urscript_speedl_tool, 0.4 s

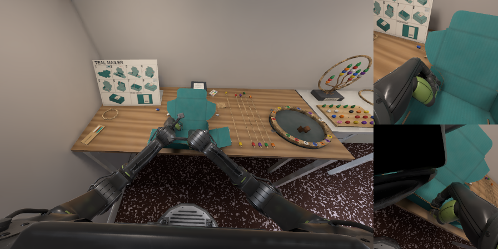R 20 574 338, -6 100 -4, 4 4 100, 0, tips 15 35 123, 22 47 124, 7 47 123, -10 43 56, -22 42 51. L -42 566 464, 51 76 40, 60 1 -80, 0, tips 21 -44 80, 18 -45 124, 6 -43 74, -10 -41 66, -23 -39 60. Base. Head 2 50. Camera 1416, 0 77 64, 100 0 0

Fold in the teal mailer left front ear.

speedl(in_tool([0.003, -0.001, 0.000, 0.00, 0.00, 0.00]), a=5) # right
rq_move(255) # right
set_thumb([0.000, 0.000, 0.000]) # right
set_index([0.000, 0.000, 0.000]) # right
set_middle([0.000, 0.000, 0.000]) # right
set_ring([0.000, 0.000, 0.000]) # right
set_little([0.000, 0.000, 0.000]) # right
speedl(in_tool([-0.043, 0.023, -0.148, -0.43, -0.04, 0.52]), a=5) # left
rq_move(255) # left
set_thumb([0.000, 0.000, 0.000]) # left
set_index([0.000, -0.002, 0.001]) # left
set_middle([0.000, 0.000, 0.000]) # left
set_ring([0.000, 0.000, 0.000]) # left
set_little([0.000, 0.000, 0.000]) # left
set_base([0.000, 0.000, 0.000])
set_head([0.00, 0.00])
